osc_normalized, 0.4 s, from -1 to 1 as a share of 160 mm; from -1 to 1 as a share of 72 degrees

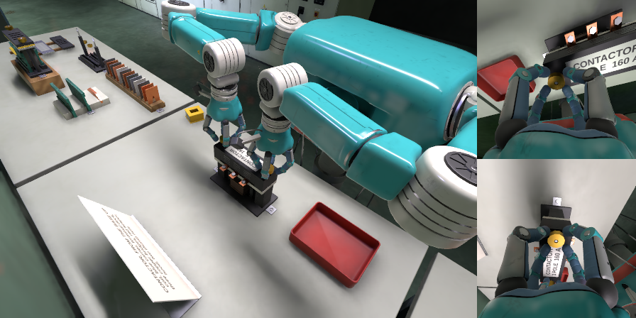R 366 -143 149, -1 -1 -100, -86 51 0, 31, tips 0 -22 123, 22 0 123, 0 22 123, -22 0 123. L 345 7 147, 0 0 -100, 54 -84 0, 31, tips 0 23 123, 22 0 123, 0 -22 123, -23 0 123. Base. Camera 670 288 588, -45 -55 -70, -79 61 3

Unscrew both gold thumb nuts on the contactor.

[-0.005, -0.003, 0.001, -0.006, -0.008, -0.699, 0.50, 0.000, 0.000, 0.000, 0.000, 0.000, 0.000, 0.000, 0.000, 0.000, 0.000, 0.000, 0.000, -0.006, -0.001, 0.004, 0.007, 0.004, -0.687, 0.51, 0.000, 0.000, 0.000, 0.000, 0.000, 0.000, 0.000, 0.000, 0.000, 0.000, 0.000, 0.000, 0.000, 0.000, 0.000]
